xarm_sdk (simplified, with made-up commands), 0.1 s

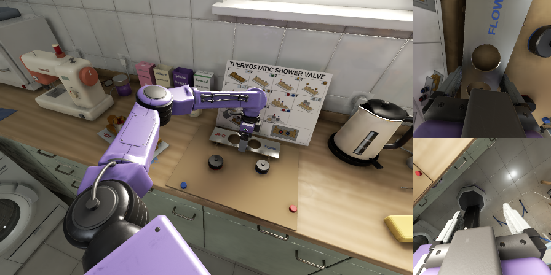R 354 -234 268, 0 0 -100, 0 -100 0, 94. L 587 345 33, 0 0 -100, -89 -45 0, 86. Base. Head 47 46. Camera 105 60 604, 47 51 -72, 74 -68 0
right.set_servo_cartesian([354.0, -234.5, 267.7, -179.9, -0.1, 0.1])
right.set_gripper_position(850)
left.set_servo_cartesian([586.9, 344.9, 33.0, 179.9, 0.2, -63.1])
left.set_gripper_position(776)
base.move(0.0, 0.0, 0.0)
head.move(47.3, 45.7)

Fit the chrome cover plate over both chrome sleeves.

right.set_servo_cartesian([353.5, -234.6, 267.9, -179.9, -0.1, 0.1])
left.set_servo_cartesian([583.7, 345.2, 83.5, 180.0, 0.2, -63.1])
left.set_gripper_position(669)
base.move(0.0, -0.1, 0.0)
